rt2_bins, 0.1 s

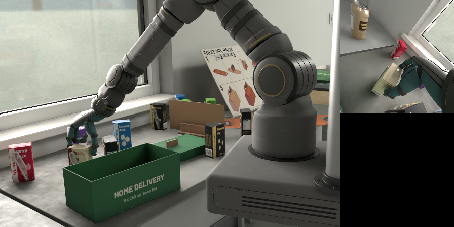R 568 31 86, -1 21 -98, 100 3 0, 38, tips 13 4 105, 13 73 105, 5 37 62. Base. Camera -62 855 408, 40 -89 -23, -91 -40 -4

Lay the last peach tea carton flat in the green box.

0 128 128 128 128 128 128 150 128 128 128 128 128 128 128 128 128 128 128 128
